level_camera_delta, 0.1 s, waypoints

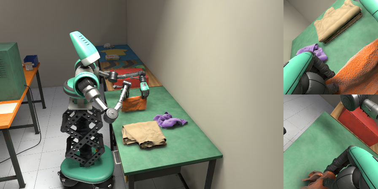R -156 905 1788, -1 100 2, -24 -2 97, 4, tips 15 33 125, 22 52 126, 4 52 127, -13 48 122, -28 49 109. L 20 904 1828, 0 100 -2, -24 2 97, 3, tips 15 -33 125, 22 -51 126, 3 -51 127, -13 -48 122, -28 -49 109. Base. Camera 1841, 0 43 90, 100 -1 0

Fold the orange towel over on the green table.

R508525459509500503496t505540481i496476488m501485492r500499500l500500500 L508526460508500497497t505458480i497523489m503514492r500501499l500500500
